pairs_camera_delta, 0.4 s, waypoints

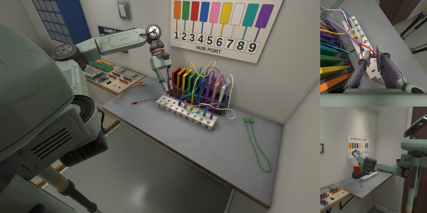R 36 -92 697, 28 95 12, -91 30 -29, 15. Base. Camera 534, -4 -75 -66

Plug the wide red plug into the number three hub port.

position x=+35 y=+6 z=+6 rotation rx=-3.5 ry=-18.1 rz=-19.2 grip=-9 | base forward=+0 left=+0 turn_left=+0.0
